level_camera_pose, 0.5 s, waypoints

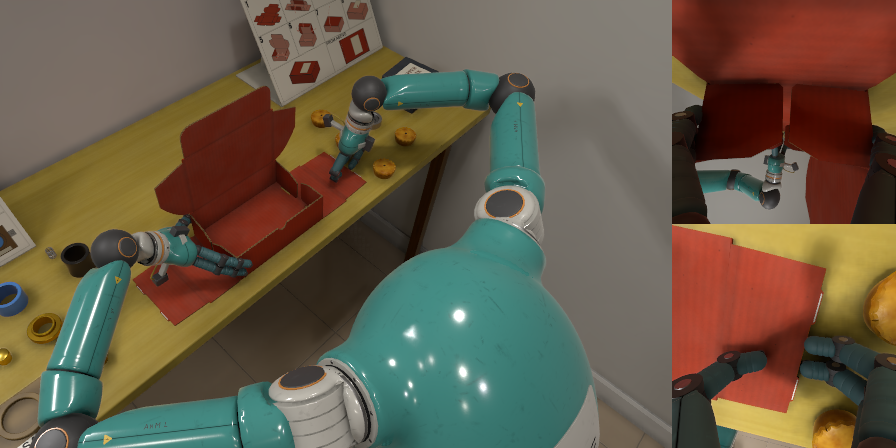R 62 881 879, -18 98 1, 48 8 88, 31, tips 0 -24 130, 12 26 132, -12 22 130. L -191 840 624, 56 61 56, -71 0 71, 126, tips 0 86 138, 12 -81 142, -12 -84 140. Base. Camera 883, 4 78 63, 100 -5 0
R515720470482598501548508588031t500500500i500500500m500500500 L452710406556561556429500571126t500500500i500500500m500500500 B500500500

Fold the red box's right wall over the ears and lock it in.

R512718470449582527567518572030i500496498m500502503 L453711406556562555430499571126t500481508i500525508m500505503
